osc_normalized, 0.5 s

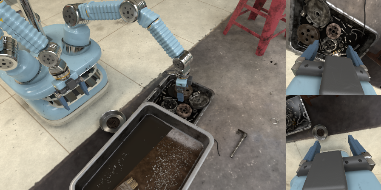R 418 -120 352, 29 1 -96, 0 -100 -1, 94. L 674 339 183, 12 7 -99, 35 -94 -2, 94. Camera 1022 -370 1090, -42 47 -77, 76 66 -1

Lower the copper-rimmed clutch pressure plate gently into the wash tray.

[-0.063, -0.241, 0.166, 0.000, 0.000, 0.000, -1.00, 0.077, 0.046, -0.468, 0.015, -0.044, 0.090, -1.00]
